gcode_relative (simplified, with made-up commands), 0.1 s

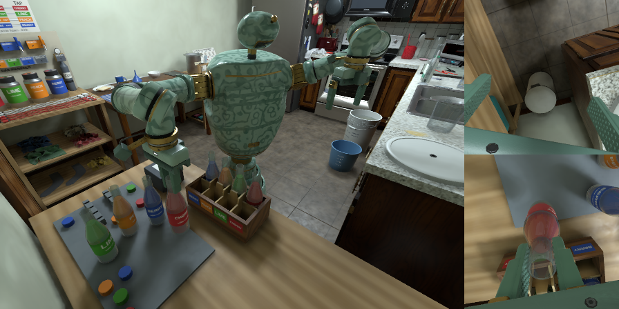R 542 -411 253, 0 0 -100, -85 -53 0, 26. L 427 199 349, 0 0 -100, 0 100 0, 110. Base. Camera 979 -406 615, -79 28 -55, 33 94 0

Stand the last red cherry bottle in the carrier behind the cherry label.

T1 G91 G1 X0.5 Y23.4 Z6.8 A0.0 B0.0 C0.0 S0.5
